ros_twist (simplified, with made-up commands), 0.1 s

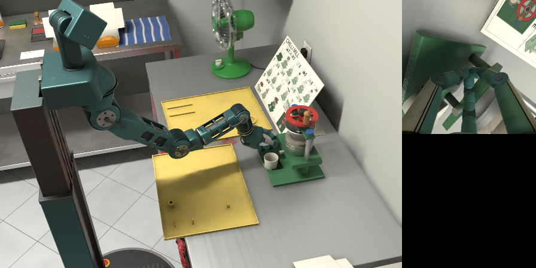R 719 119 57, 84 0 -55, 55 1 84, 0, tips 0 -8 154, 7 4 153, -6 4 153. Base. Camera 178 -1266 1356, 13 75 -64, 98 -20 -4

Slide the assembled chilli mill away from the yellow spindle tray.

twist: {linear: {x: 0.022, y: 0.004, z: 0.006}, angular: {x: 0.00, y: -0.02, z: -0.04}}
gripper: {position: 0.000}
thumb: {thumb_x: 0.000, thumb_y: 0.000, thumb_z: 0.000}
index: {index_x: 0.000, index_y: 0.000, index_z: 0.000}
middle: {middle_x: 0.000, middle_y: 0.000, middle_z: 0.000}
cmd_vel: {linear: {x: 0.000, y: 0.000}, angular: {z: 0.00}}
